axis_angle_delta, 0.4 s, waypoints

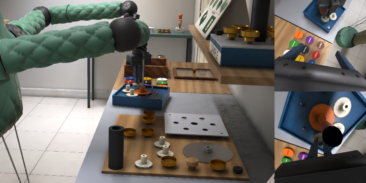R 621 396 84, 0 0 -100, -79 -61 0, 17. L 571 606 200, 12 -47 -87, -97 -25 0, 110. Base. Camera 712 -1442 547, -5 96 -27, 100 6 3

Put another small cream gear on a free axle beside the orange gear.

right position: 0.0 0.0 -0.6; gripper: 0.0
left position: 0.0 0.0 0.0
base: 0.0 0.0 0.0
